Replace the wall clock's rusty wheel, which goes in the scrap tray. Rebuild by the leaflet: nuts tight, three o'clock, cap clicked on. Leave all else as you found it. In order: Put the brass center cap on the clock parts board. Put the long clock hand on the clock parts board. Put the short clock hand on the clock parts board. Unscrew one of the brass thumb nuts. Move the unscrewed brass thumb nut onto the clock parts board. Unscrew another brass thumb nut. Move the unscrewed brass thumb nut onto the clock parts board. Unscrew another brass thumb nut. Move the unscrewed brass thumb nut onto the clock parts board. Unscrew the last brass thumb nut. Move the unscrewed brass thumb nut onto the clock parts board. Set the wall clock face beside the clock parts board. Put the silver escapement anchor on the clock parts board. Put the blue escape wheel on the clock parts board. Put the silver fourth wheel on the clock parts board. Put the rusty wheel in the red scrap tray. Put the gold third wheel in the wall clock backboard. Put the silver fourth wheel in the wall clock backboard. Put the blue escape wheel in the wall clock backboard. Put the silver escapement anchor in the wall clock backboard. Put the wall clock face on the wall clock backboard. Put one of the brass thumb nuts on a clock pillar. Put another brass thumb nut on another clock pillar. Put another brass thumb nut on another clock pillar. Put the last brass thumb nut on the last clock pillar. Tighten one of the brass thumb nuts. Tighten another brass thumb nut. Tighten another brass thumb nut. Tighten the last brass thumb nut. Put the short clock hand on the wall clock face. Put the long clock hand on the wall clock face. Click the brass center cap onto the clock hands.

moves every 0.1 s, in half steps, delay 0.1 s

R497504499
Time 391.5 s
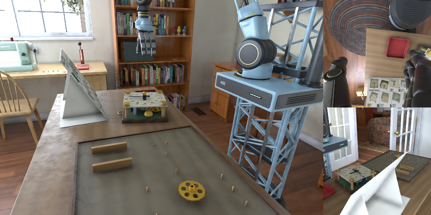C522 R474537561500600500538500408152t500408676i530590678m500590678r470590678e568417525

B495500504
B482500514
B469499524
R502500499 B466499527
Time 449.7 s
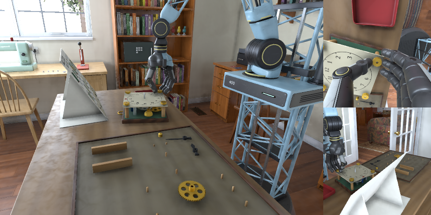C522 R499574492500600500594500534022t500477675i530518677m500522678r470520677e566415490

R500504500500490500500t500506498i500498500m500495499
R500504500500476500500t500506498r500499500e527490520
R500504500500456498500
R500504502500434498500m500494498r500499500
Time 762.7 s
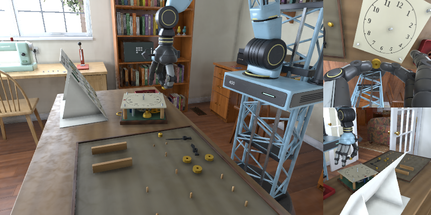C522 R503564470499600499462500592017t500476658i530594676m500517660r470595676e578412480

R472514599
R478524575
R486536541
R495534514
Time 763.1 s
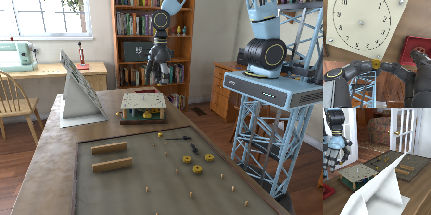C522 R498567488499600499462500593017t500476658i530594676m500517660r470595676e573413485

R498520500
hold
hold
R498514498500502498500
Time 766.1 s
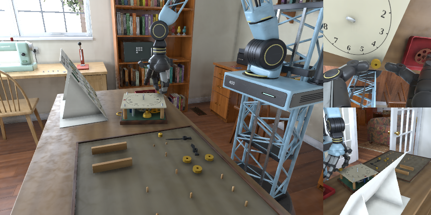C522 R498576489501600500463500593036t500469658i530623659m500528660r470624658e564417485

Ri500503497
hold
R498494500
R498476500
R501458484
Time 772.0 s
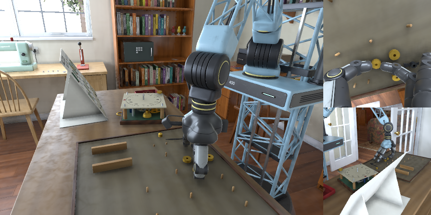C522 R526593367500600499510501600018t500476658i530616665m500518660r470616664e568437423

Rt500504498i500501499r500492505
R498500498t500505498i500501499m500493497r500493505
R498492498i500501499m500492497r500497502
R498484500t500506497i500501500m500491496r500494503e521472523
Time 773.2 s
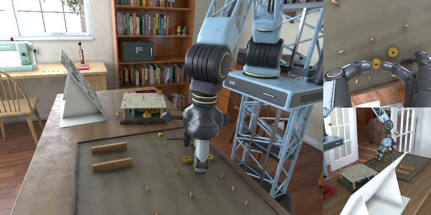C522 R526589367500600499510500600017t500477658i530601673m500518661r470595676e569435426

R496464504i500494503
R491436510
R487418519
R476412539502502500500
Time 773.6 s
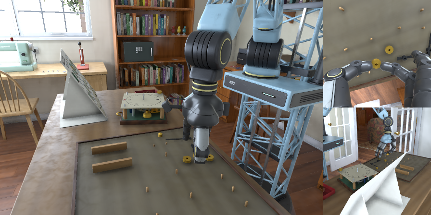C522 R525580369500600499510501600017t500477658i530596676m500518661r470595676e572431429

R465422560
R454444578
R447464591
R445484595
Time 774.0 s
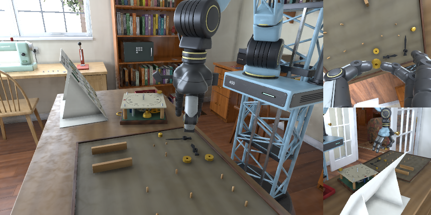C522 R517564384500600500510500599017t500477658i530596676m500518661r470595676e576422444

R442496597e502474564
R442502599
R440502599502502500500
R442502597
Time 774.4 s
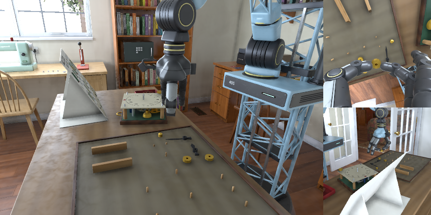C522 R507563402500600500510500599017t500477658i530596676m500518661r470595676e573420451

R442504597
R440504599
R442502599
R442502599502502500500
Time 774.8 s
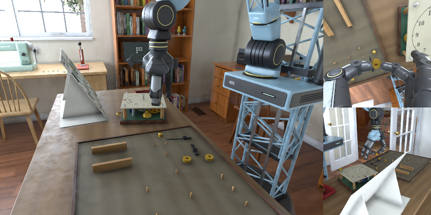C522 R496563421500600500511500599017t500477658i530596676m500518661r470595676e569419458

R442502599
R442504599
R442502597502500500500
R442502599
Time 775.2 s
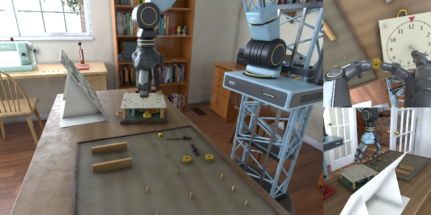C522 R485564441500600501512499599017t500477658i530596676m500518661r470595676e564420464

R442502599
R442504599502502500500e491496546
R442504599e489496545
R442504599e490498543
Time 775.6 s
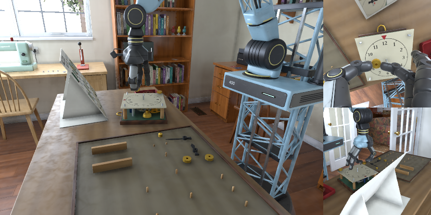C522 R473563461500600502512498599017t500477658i530596676m500518661r470595676e558422470

R442502597e488500541
R445510591502500500500
R451518581
R469532552
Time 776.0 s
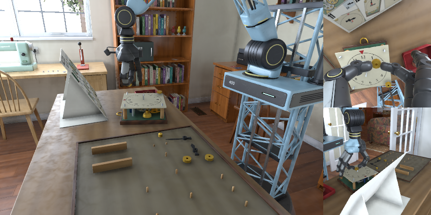C522 R462564480500600502512498599017t500477658i530596676m500518661r470595676e550425477

R485538525
R496528506
hold
hold
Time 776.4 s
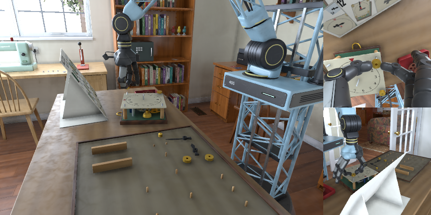C522 R460570486500600502512498599017t500477658i530596676m500518661r470595676e544429479

R498502498
hold
hold
R496514500
R496524500500500502500
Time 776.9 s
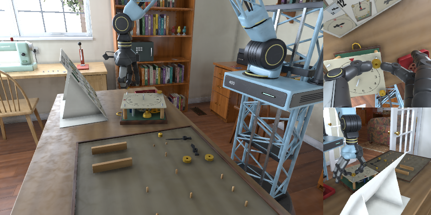C522 R460570486500600502512498599017t500477658i530596676m500518661r470595676e544429479

R496526500
R498520500
R498518500
R498518498
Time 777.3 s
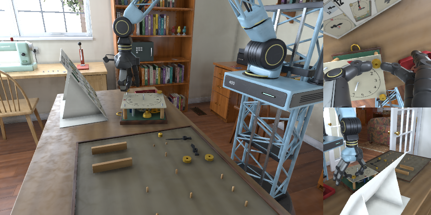C522 R459573486499600502512498599017t500477658i530596676m500518661r470595676e543430479

R498512498
hold
Rt500506497i500499500m500489494
hold
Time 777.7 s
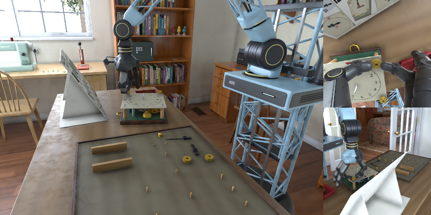C522 R460575486499600502512498599017t500477658i530596676m500518661r470595676e542431478

hold
Rt500503499m500494497
Rt500501500i500501500m500499500
Rt500499500m500501500
hold
Rt500498500m500502500
R498504500t500497500i500505498m500503500r500505497
Rt500495499i500516491m500507499r500516491
Rt500492500i500518489m500509499r500517491
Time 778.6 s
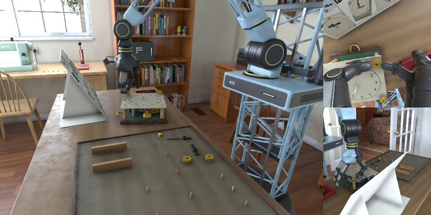C522 R459575485499600502512498599022t500475659i530598675m500520661r470597675e542431478

Rt500494499i500516490r500516490
Rt500497500i500515489r500514490
Ri500511491r500512491
Ri500508494r500509493
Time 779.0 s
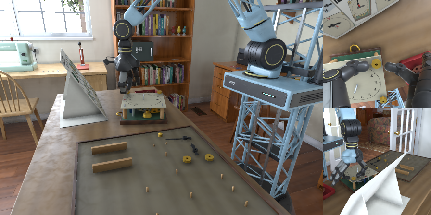C522 R459575485499600502512498599036t500469658i530619662m500528660r470618663e542431478

hold
hold
Rr500501499
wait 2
R498484500
R500466496
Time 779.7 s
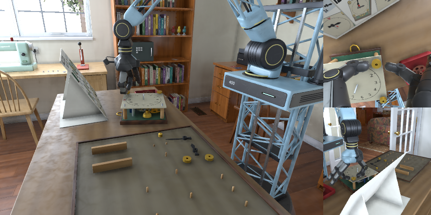C522 R460575485499600502512498599036t500469658i530624657m500529660r470624657e542430478

R518454473
R537460446
R555476419
R563492407498500498500
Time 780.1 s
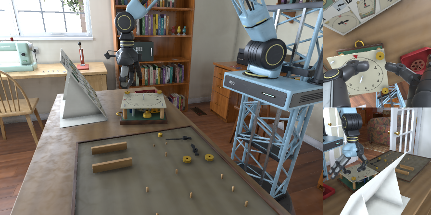C522 R463567481499600502512498599036t500469658i530624657m500529660r470625657e549426477

R568504404
R568504404e569466490
R570502404500498498500
R567502406
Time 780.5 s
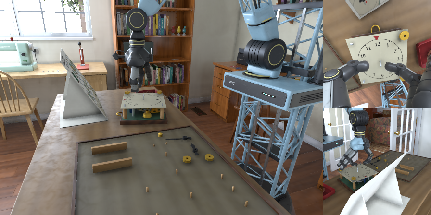C522 R477566462499600502513499599036t500469658i530624657m500529660r470625657e558421471

R568504404
R568504404498498500500
R570502404
R568502404
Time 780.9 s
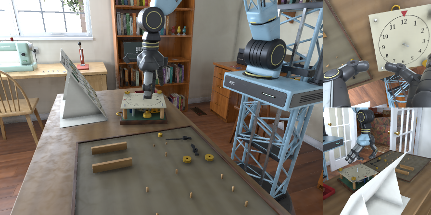C522 R491566443499600502511498599036t500469658i530624657m500529660r470625657e567418466

R568502404
R568504404498498498500
R569504406
R567504406
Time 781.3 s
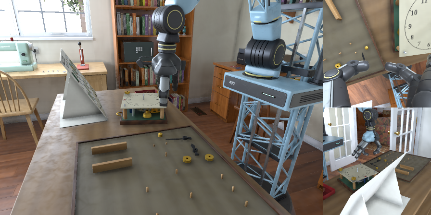C522 R506566424499600501511499599036t500469658i530624657m500529660r470625657e574417460

R568502404
R568502404
R570502404498498498500
R568506404e533492488
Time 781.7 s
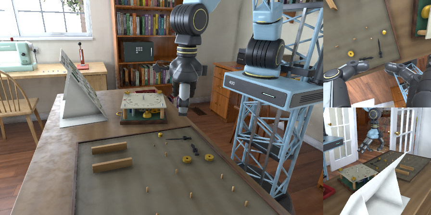C522 R520566405499600501510499599036t500469658i530624657m500529660r470625657e580417454

R565522408
R559542415
R546568434
R528584458
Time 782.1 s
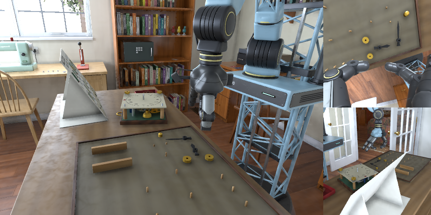C522 R534570387500600501510499600036t500469658i530624657m500529660r470625657e581419446

R511580481
R502560492
R498530500
hold
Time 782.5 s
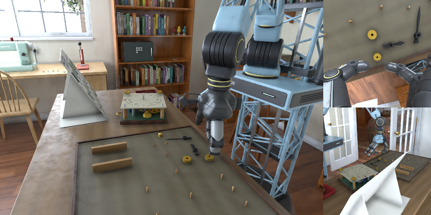C522 R538584381500600501510499600036t500469658i530624657m500529660r470625657e577426435

R496502500
hold
hold
R498516500
R498526502
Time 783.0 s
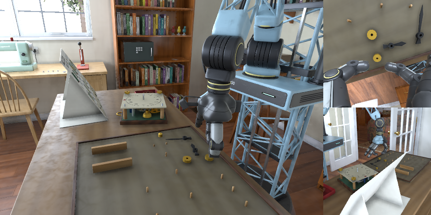C522 R538585381500600500510500600036t500469658i530624657m500529660r470625657e577426435

R496536502
R496536502
R498534502
R498526500
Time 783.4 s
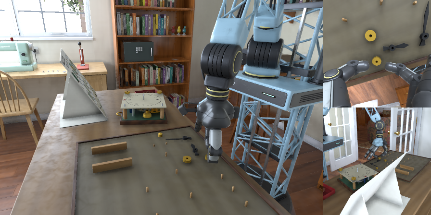C522 R538591381500600500510500600036t500469658i530624657m500529660r470625657e574429431

R498516500
hold
hold
Rt500502500m500498500
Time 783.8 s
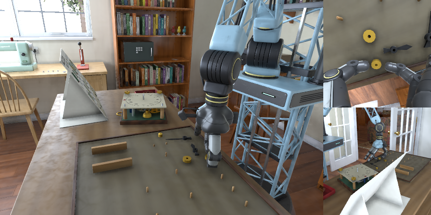C522 R538594382500600500510500600036t500469658i530624657m500529660r470625657e573430430

Rt500505500m500495500
Rt500505500m500495500
Rt500504500m500495500
Rt500503500m500495500
Rt500503500m500495500
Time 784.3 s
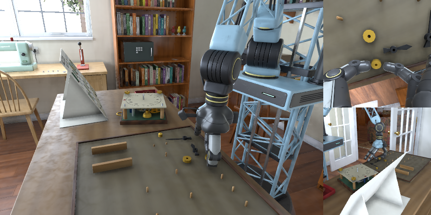C522 R538594382500600500510500600026t500474658i530624657m500523660r470625657e573430430

Rt500503500m500495500
Rt500504500m500495500
Rt500500499m500495500
Rt500500499m500498499
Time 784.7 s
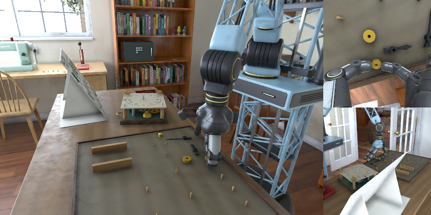C522 R538594381500600500510500600019t500476659i530624657m500519661r470625657e573430430

Rt500502498i500496504m500495497r500496503
Ri500493506r500494505
Rt500504499i500493506m500495498r500493506
Rr500492506
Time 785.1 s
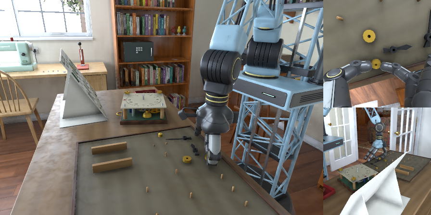C522 R538594382500600500510500600018t500476658i530622660m500517660r470621660e573430430

Ri500496503r500492506
Ri500496503
Rm500495498r500495503
R498496498i500497502
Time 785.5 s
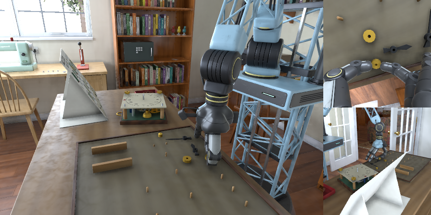C522 R538594381500600500510500600018t500476658i530616665m500517660r470613666e573430430

R498488498
R498482498i500497502r500499501
R496482500t500505498i500496502m500493497r500498502
R496488500i500495503m500492497r500495503
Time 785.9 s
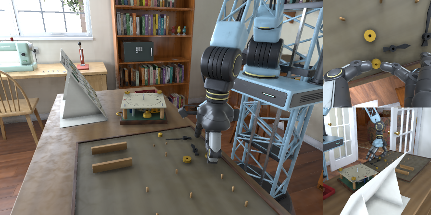C522 R538591381500600500510500600017t500476658i530612667m500517660r470609668e574429431

Rt500506497i500494504m500492496r500494504
Ri500492505m500490496r500494503
Rt500507497i500492505m500490495r500494503
hold
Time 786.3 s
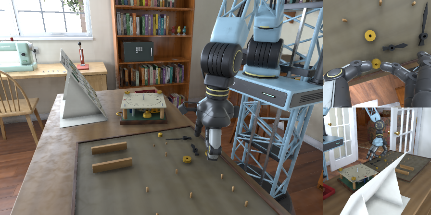C522 R538589381500600500510500600017t500476658i530606671m500517660r470604672e575428432

R498494500i500496502r500494503
R498476500e524472533
R496450506
R489426513500502500500i500497501r500497501
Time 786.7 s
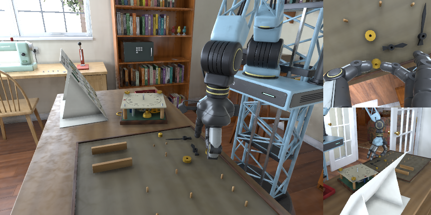C522 R538587381500600500510500600017t500477659i530599675m500517661r470598675e576427434

R482414529500506500500
R471416548500508500500
R462432570500512498500i500498501
R453454585502514498500
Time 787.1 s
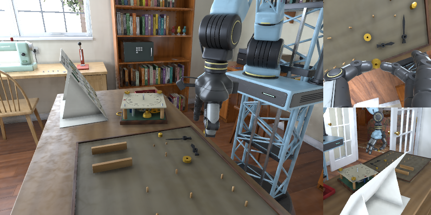C522 R535571387499600499513501599017t500477659i530596676m500517661r470594676e582419446

R449474593502516498500
R446490597502518500500
R446500599502518500500
R446504599502518500500
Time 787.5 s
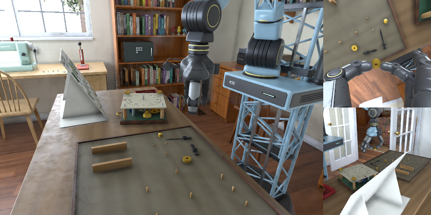C522 R525564405500600500524500597017t500477659i530595676m500517661r470594676e583415456

R446502599502518498500
R446502599504518498500
R446502599504518500500
R446504599502518500500
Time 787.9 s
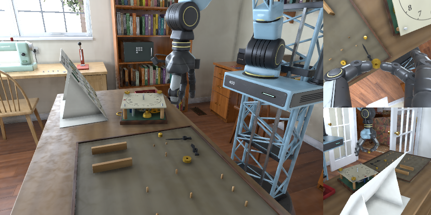C522 R515564426501600500536499593017t500477659i530595676m500517661r470594676e581414462

R449508595502518500500
R451514591502516500500
R462524566502512502500
R478536537
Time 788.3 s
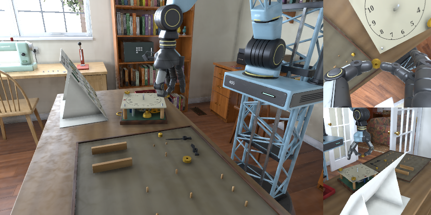C522 R505565445501600501547499588017t500477659i530595676m500517661r470594676e576414466

R491534512502502500500
hold
R496506500
hold
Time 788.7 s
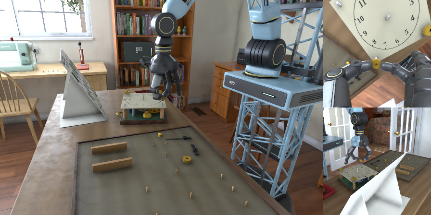C522 R502570450501600502549498587017t500477659i530595676m500517661r470594676e572416465

hold
R498514498
R498522500498500500500e507494518
R498526498
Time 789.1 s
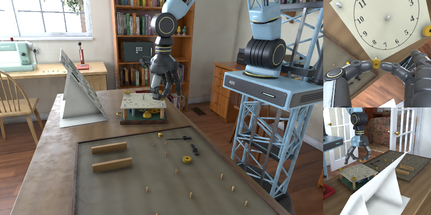C522 R502571450501600502549498587017t500477659i530595676m500517661r470594676e571416465

R498520500
R500518498
R498518500
hold
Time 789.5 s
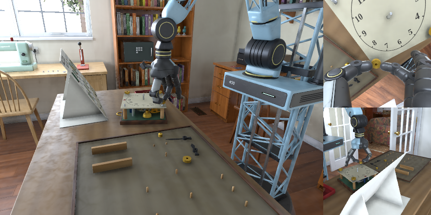C522 R502575450501600501549499587017t500477659i530595676m500517661r470594676e568418465

R498506500
hold
R498504500500500498500
hold
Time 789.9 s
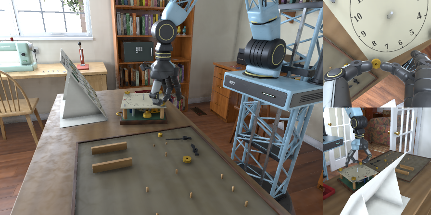C522 R502576450501600501549499587017t500477659i530595676m500517661r470594676e567418464

hold
Rt500503499m500495498
Rt500500501m500499500
Rt500499500m500501500
hold
Rt500498500m500502500
Rt500498500m500502500
Rt500494500i500502499m500506500r500502499
Rt500492500i500516492m500509500r500515492
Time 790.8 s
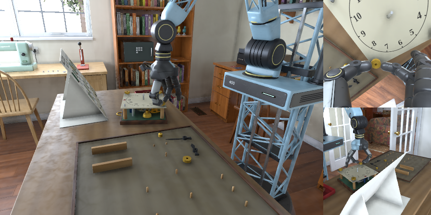C522 R502576450501600501549499587021t500475659i530595676m500519661r470594676e567418464

Rt500494499i500520488m500509499r500520489
Rt500497499i500521486r500517490
Ri500515489r500514490
Rt500501500i500511491m500501500r500512491
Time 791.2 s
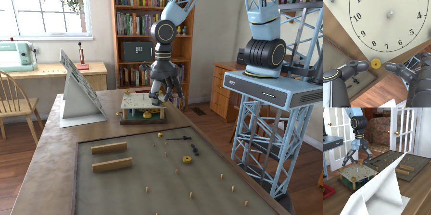C522 R502576450501600501549499587036t500469658i530615665m500528660r470613666e567418464

Ri500506495
Ri500503497r500506496
Ri500502498
hold
hold
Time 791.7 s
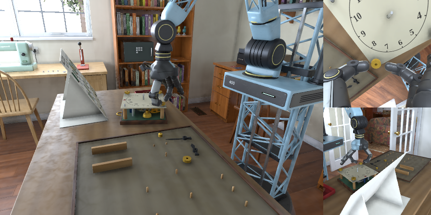C522 R502576450501600501549499587036t500469658i530624657m500529660r470624658e567418464

R496486500r500501499
R498468494500496500500
R503454474500480500500
R511456449500458500500r500502498
R517472419498434500500
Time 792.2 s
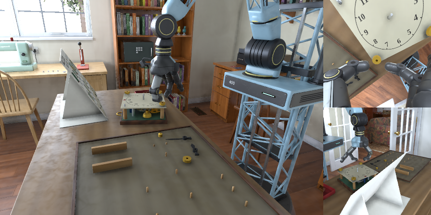C522 R503570448501600501545499589035t500470658i530624657m500529660r470623658e571416466

R522490401498420500500
R524502393498412498500
R524504391500412498500
R524504393498412500500
